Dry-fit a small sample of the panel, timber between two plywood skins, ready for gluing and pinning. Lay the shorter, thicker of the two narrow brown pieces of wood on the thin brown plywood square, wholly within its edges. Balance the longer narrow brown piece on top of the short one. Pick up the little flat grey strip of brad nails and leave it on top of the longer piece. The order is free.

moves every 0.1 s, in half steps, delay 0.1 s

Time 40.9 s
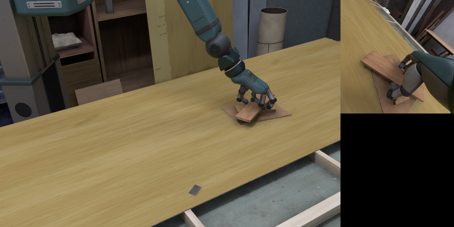C530 R565639484510598514581500441035t516513610i515581612m506544565e484519512

R500484500m500500506
R499476497m500499505
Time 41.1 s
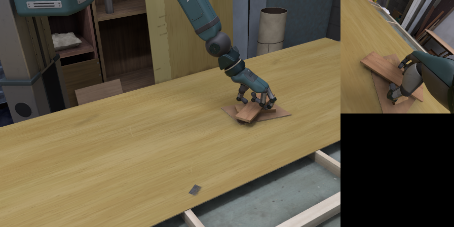C530 R565638484511598514581500441036t515512611i515581613m506544570e484517512

R491460489501504498500m500499504
R479450474504512495500t500501500
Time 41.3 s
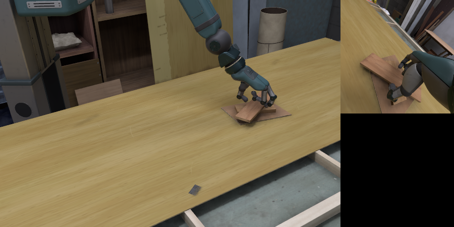C530 R565635483511598514581500441036t515512611i515581612m506543572e483514512

R463450452505520491500t500501499i500500499
R449460432506526489500t500501500i500499500
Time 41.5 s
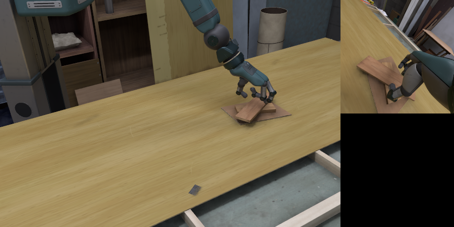C530 R562630480514598515577498437035t515512611i515581612m506543574e481508510

R441472423506530487500t500503500i500497500m500500499
R438480420506532487500t500501499i500499499m500500501
